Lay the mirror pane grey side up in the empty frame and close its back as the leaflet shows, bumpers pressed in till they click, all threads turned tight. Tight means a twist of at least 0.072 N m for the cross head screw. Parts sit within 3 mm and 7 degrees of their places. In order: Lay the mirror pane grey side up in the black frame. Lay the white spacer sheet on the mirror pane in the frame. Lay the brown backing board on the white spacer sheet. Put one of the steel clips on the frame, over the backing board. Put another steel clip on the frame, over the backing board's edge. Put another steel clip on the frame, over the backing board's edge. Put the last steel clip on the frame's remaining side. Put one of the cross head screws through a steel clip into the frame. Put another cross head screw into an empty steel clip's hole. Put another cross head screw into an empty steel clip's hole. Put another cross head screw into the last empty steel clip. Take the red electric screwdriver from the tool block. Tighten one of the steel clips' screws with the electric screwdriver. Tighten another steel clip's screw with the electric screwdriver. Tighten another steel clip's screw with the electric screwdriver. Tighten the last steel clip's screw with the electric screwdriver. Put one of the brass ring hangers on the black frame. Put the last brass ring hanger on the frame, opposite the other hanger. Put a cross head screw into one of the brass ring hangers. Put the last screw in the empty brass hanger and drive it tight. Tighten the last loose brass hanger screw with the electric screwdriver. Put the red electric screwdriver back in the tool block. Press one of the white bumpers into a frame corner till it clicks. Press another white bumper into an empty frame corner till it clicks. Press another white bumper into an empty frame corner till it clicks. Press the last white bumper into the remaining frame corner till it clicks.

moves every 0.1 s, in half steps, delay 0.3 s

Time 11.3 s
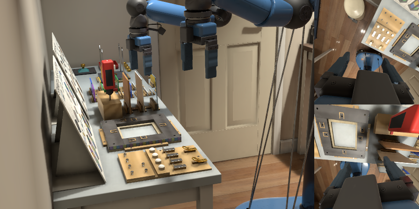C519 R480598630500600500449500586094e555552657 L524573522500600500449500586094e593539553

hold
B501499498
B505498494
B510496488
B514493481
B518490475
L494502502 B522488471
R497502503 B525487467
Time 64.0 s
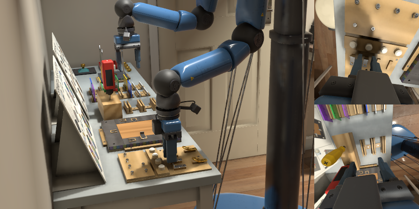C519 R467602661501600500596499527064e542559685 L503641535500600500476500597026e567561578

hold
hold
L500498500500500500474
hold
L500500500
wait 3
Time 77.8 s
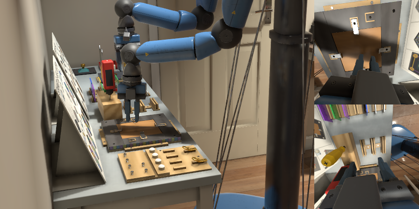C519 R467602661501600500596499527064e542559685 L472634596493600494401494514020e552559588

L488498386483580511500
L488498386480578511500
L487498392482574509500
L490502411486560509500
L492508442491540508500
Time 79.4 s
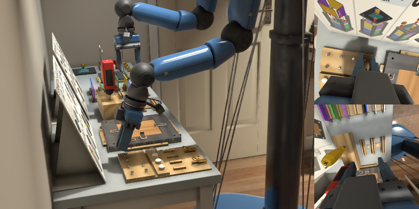C519 R467602661501600500596499527064e542559685 L466637546467594492476500597020e558560578

hold
L500500500500500500480
hold
hold
hold
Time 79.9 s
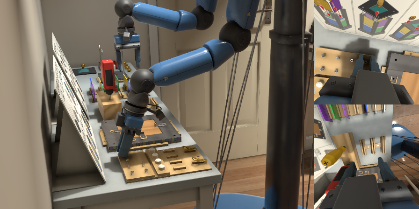C519 R467602661501600500596499527064e542559685 L466640546467594492476500597020e557560577

hold
hold
L501496502
L501476502
L499456506
L502454532
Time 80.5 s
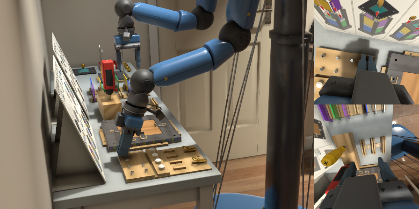C519 R467602661501600500596499527064e542559685 L466640546467594492476500597008e557560577

L505464563
L503480590
L504496607
L506502613
L506500613
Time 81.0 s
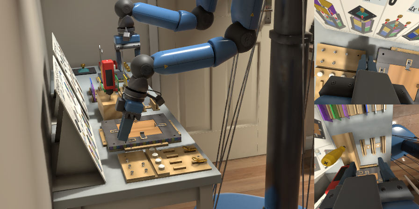C519 R467602661501600500596499527064e542559685 L467630556467594491476501597008e561561580

L505500614
L505502614
L504502613
L504500613
L506502609
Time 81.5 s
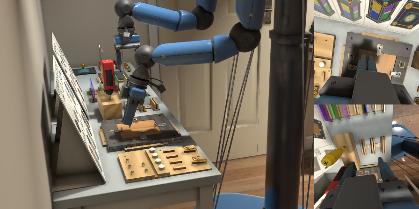C519 R467602661501600500596499527064e542559685 L468630588467594491476501597008e566561585

L505506596
L503518562
L501526527
L501518507
hold
